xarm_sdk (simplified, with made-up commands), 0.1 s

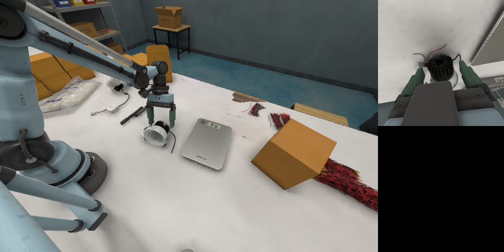R 313 -110 61, -42 -20 -88, 27 -96 9, 88. Camera 66 -400 463, 55 34 -76, 52 -85 0
arm.set_servo_cartesian([313.4, -110.5, 60.8, 174.2, 27.2, 13.3])
arm.set_gripper_position(796)

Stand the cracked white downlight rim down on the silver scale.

arm.set_servo_cartesian([309.9, -112.5, 43.8, 174.1, 27.2, 13.3])
